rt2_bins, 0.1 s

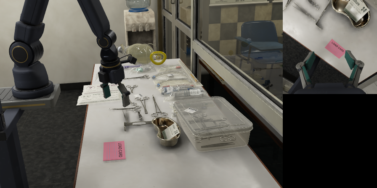R 382 18 172, 7 16 -98, 65 -76 -8, 87. Camera 392 -1060 601, 7 93 -36, 100 -9 -4

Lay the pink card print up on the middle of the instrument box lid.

0 124 115 112 132 125 150 24
